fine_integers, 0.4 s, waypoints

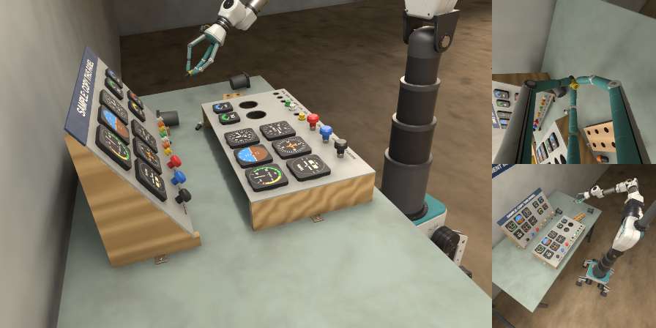R 591 -572 922, 75 14 -64, -66 19 -73, 12, tips 0 -12 198, 11 5 198, -12 5 199. Base. Camera 1015 845 1392, -34 -78 -53, -89 44 -8
59078,-57159,92198,-15378,17550,-5503,1183,0,-1189,19846,1144,468,19849,-1179,472,19887,0,0,0

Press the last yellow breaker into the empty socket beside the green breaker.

56243,-47984,93325,-12655,21467,-1777,0,0,111,19346,-854,-534,18949,903,-688,18910,-3,-25,-5
